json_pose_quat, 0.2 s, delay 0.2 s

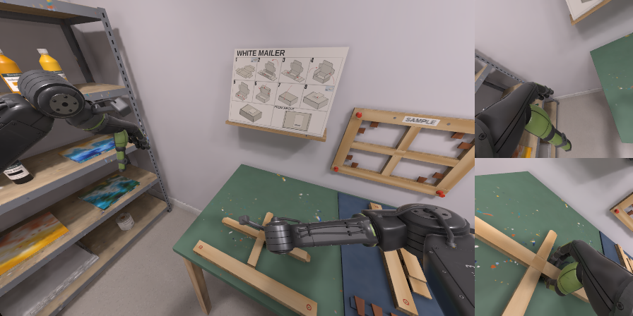R 445 -105 20, 2 5 -100, 92 -40 0, 26, tips 14 25 125, 24 66 125, 6 66 125, -10 43 56, -22 42 51. L 502 331 337, 1 0 -100, -100 0 -1, 96, tips 15 12 123, 21 -106 124, 4 -106 125, -13 -107 122, -28 -104 102. Base. Camera 112 6 590, 84 4 -54, 5 -100 0
{"right": {"position": [0.445, -0.105, 0.020], "rotation": [0.015, -0.837, -0.547, -0.021], "gripper": 0.026, "thumb": [0.014, 0.025, 0.125], "index": [0.024, 0.066, 0.125], "middle": [0.006, 0.066, 0.125], "ring": [-0.010, 0.043, 0.056], "little": [-0.022, 0.042, 0.051]}, "left": {"position": [0.502, 0.331, 0.337], "rotation": [0.003, -0.706, 0.708, -0.004], "gripper": 0.096, "thumb": [0.015, 0.012, 0.123], "index": [0.021, -0.106, 0.124], "middle": [0.004, -0.106, 0.125], "ring": [-0.013, -0.107, 0.122], "little": [-0.028, -0.104, 0.102]}, "base": [0.000, 0.000, 0.000]}

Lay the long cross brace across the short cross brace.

{"right": {"gripper": 0.037, "thumb": [0.015, 0.020, 0.124], "index": [0.024, 0.073, 0.125], "middle": [0.006, 0.073, 0.125], "ring": [-0.010, 0.041, 0.062], "little": [-0.021, 0.040, 0.056]}, "left": {"rotation": [0.004, -0.706, 0.708, -0.003]}}
